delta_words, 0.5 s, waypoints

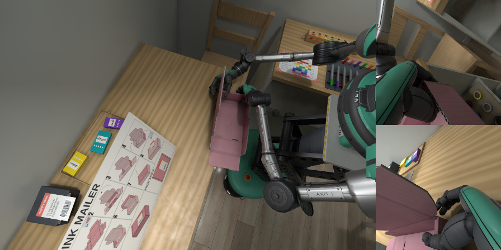R 170 716 451, -21 20 -96, -91 31 26, 44, tips 21 17 125, 23 76 125, 7 76 126, -10 40 66, -21 39 60. L 285 755 437, -29 95 12, -47 -4 -88, 2, tips 15 -39 122, 17 -58 124, 2 -54 124, -12 -51 121, -27 -54 109. Base. Camera 1570, 2 93 37, 100 -2 0

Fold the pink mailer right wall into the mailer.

R left 5 down 2 away 13 cw 5 tipleft 1 close 17t476515495i500500500m500500500r500499500l500500500 L left 10 near 2 cw 5 close 2t506466481i502518492m503511494r500503498l500499500
